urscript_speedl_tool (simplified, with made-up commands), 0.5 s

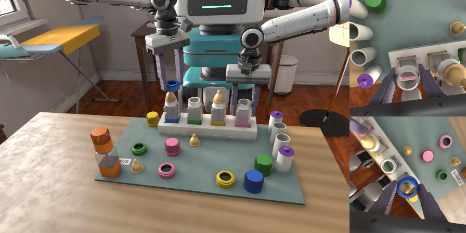R -34 348 714, 0 100 -1, -83 0 -56, 52. L 205 461 690, 0 100 0, -98 0 21, 51. Base. Camera 558, -4 56 83, 100 7 0

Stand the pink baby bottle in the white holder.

right: speedl(in_tool([-0.047, -0.012, 0.018, -0.01, 0.00, -0.20]), a=5)
right: rq_move(171)
left: speedl(in_tool([0.000, 0.000, 0.000, 0.00, 0.00, 0.00]), a=5)
left: rq_move(174)
set_base([0.000, 0.000, 0.000])
